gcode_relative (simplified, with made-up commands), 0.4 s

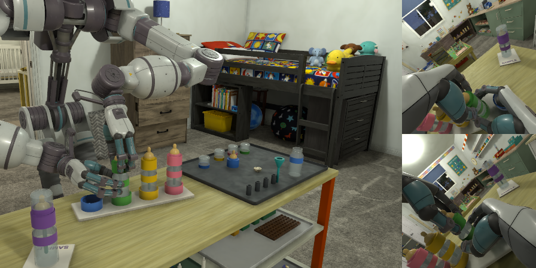R 591 -145 75, 64 73 -24, 75 -66 -1, 42, tips 22 26 153, 31 89 154, 6 89 154. L 594 -145 134, 0 0 -100, -98 18 0, 43, tips 22 -25 153, 29 -88 155, 5 -88 154. Base. Camera 1442 -705 509, -66 70 -27, 72 69 4

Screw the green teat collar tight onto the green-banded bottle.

T1 G91 G1 X0.0 Y0.0 Z0.0 A0.0 B0.0 C0.0 S27.5
T2 G91 G1 X-3.0 Y0.8 Z-0.1 A0.0 B0.1 C-35.8 S24.4
T2 M100 (thumb) 3.2 -37.5 -11.1
T2 M100 (index) -0.5 18.6 -7.0
T2 M100 (middle) 1.1 8.5 -4.0
